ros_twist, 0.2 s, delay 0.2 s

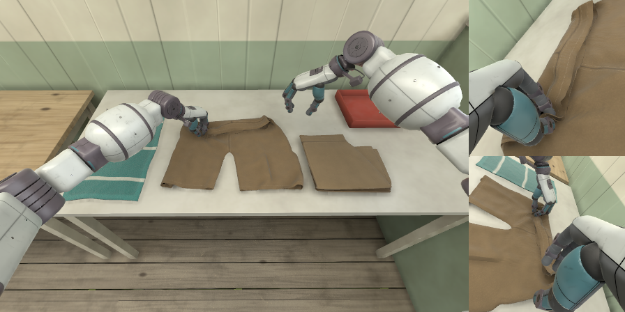R 748 -238 207, 0 0 -100, 35 94 0, 45, tips 21 26 153, 30 91 155, 5 91 154. L 806 154 24, 0 1 -100, -82 58 0, 0, tips 23 -53 151, 31 -71 154, 6 -68 152. Base. Head 0 52. Camera 135 0 715, 61 0 -79, 0 -100 0

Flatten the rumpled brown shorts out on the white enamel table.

right_twist: {linear: {x: 0.000, y: 0.000, z: 0.000}, angular: {x: 0.00, y: 0.00, z: 0.00}}
right_gripper: {position: 0.044}
right_thumb: {thumb_x: 0.000, thumb_y: 0.000, thumb_z: 0.000}
right_index: {index_x: 0.000, index_y: 0.000, index_z: 0.000}
right_middle: {middle_x: 0.000, middle_y: 0.000, middle_z: 0.000}
left_twist: {linear: {x: 0.004, y: 0.000, z: 0.030}, angular: {x: 0.00, y: 0.00, z: 0.10}}
left_gripper: {position: 0.000}
left_thumb: {thumb_x: 0.001, thumb_y: -0.005, thumb_z: -0.001}
left_index: {index_x: -0.002, index_y: 0.006, index_z: -0.001}
left_middle: {middle_x: 0.000, middle_y: 0.000, middle_z: 0.000}
cmd_vel: {linear: {x: 0.000, y: 0.000}, angular: {z: 0.00}}
head: {pan: 0.00, tilt: 0.00}
